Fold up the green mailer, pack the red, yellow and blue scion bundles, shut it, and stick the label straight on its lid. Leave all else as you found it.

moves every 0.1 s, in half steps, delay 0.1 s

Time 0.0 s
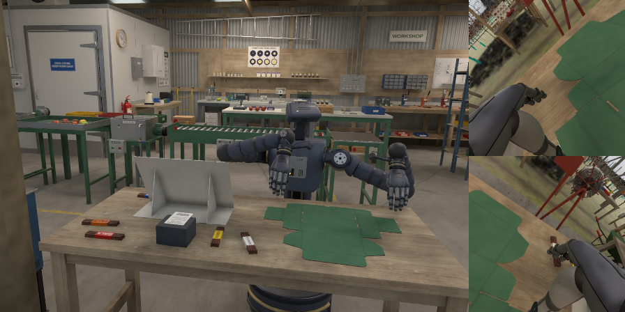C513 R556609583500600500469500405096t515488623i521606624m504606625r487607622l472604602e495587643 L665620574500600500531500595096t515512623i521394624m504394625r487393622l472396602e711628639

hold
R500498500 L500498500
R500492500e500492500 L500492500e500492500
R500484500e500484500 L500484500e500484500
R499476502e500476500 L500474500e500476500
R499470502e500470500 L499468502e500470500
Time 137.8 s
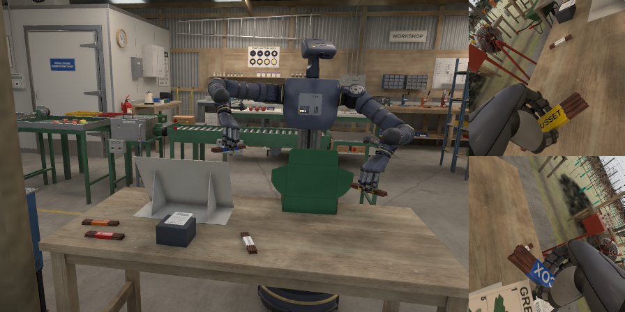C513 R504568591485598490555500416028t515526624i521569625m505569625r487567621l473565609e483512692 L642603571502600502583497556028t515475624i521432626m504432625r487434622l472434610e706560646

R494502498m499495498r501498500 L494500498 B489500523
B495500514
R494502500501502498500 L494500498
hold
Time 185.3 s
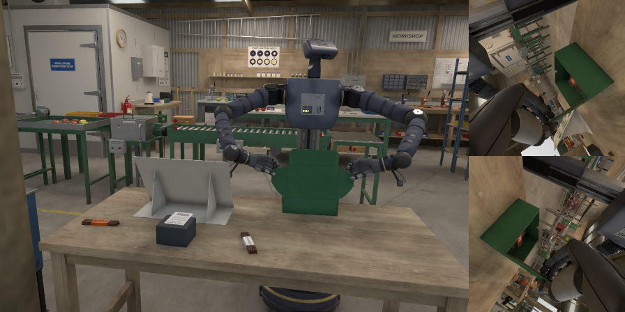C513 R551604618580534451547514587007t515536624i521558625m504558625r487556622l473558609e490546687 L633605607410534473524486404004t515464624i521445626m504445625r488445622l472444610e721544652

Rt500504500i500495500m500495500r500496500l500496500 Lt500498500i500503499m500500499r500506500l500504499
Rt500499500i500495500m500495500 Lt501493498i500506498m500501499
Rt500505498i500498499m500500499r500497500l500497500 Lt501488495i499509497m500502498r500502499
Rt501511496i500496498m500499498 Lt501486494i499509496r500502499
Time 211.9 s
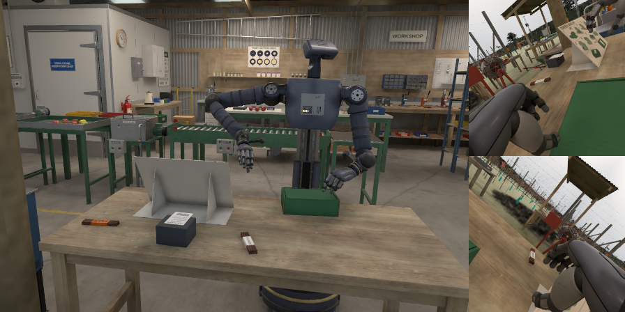C513 R523603635504587450507450414052t515513624i521580625m504580625r487580621l472582609e475534735 L614619603449586497572545553024t515480624i515426625m506457575r490460567l478461560e680600689

L605484419459470523500
L613488425463466519500e510500506
L615490435468464513500e512500505
L615494445472462508500e510500506
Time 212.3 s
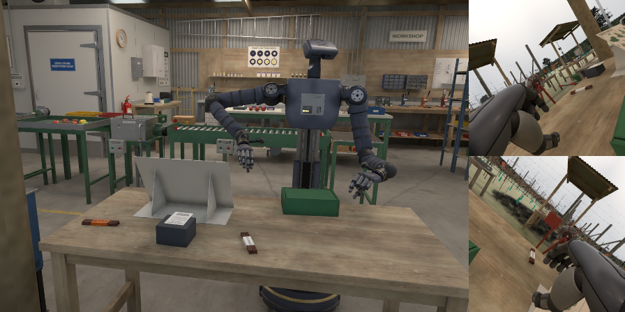C513 R523603635504587450507450414052t515513624i521580625m504580625r487580621l472582609e475534735 L634615586440572466553568551024t515480624i515426625m506457575r490460567l478461560e682600690

L608498455476464506500e508500506
L598500468480468502500e506500505
L583502476484472500500e503500505
L567502483489476501500e503500505
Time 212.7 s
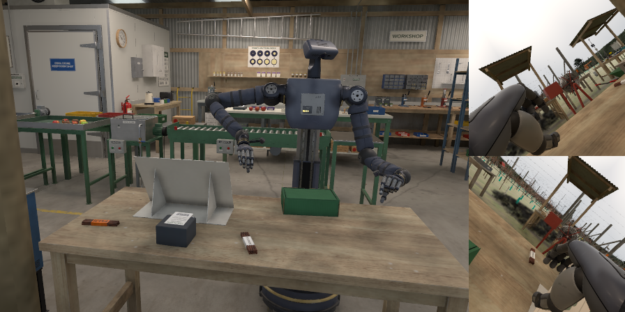C513 R523603635504587450507450414052t515513624i521580625m504580625r487580621l472582609e475534735 L658614574449561439536579549024t515480624i515426625m506457575r490460567l478461560e684600691

L547502490494484500500
L527502496497492500500
L510500498498496499500
hold
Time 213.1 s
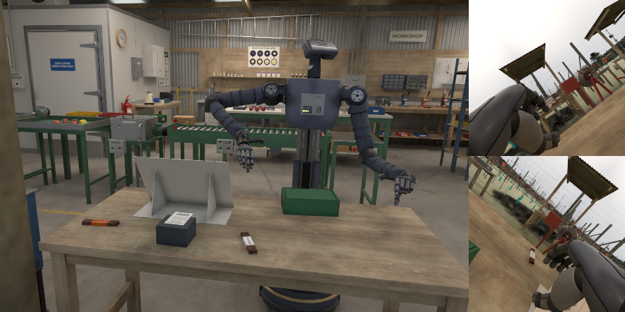C513 R523603635504587450507450414052t515513624i521580625m504580625r487580621l472582609e475534735 L669615571457557430529582549024t515480624i515426625m506457575r490460567l478461560e684600692

hold
hold
hold
B502500495
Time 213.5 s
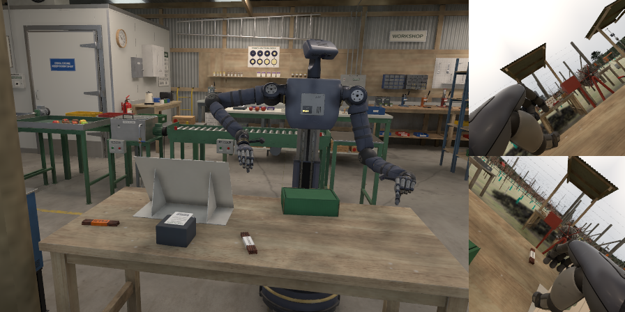C513 R523603635504587450507450414052t515513624i521580625m504580625r487580621l472582609e475534735 L669614571458557430530582549024t515480624i515426625m506457575r490460567l478461560e684600692

B505500487
L500500500 B508500476
L497502497 B512500466
R497500500 B515499457
